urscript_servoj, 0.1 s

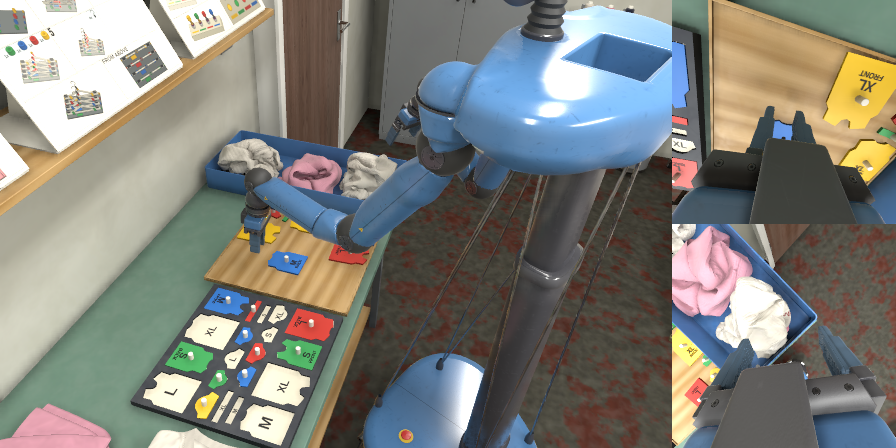R joints 12 10 125 0 -110 0, 517 -308 227, 41 -9 -91, -21 -98 0, 94. L joints 5 26 75 -2 -96 23, 602 269 67, 6 4 -100, 47 -89 -1, 28. Torso joints 717. Base. Camera -355 1058 1105, 51 -60 -62, -75 -66 2
servoj([0.2090, 0.1821, 2.1763, 0.0005, -1.9216, 0.0004]) # right
rq_move(0) # right
servoj([0.0853, 0.4481, 1.3007, -0.0390, -1.6818, 0.3927]) # left
rq_move(179) # left
set_torso([0.717])
set_base([0.000, 0.000, 0.0000])

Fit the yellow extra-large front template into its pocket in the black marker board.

servoj([0.2094, 0.1821, 2.1761, 0.0014, -1.9216, 0.0003]) # right
servoj([0.0022, 0.5549, 1.1201, -0.0437, -1.5847, 0.4613]) # left
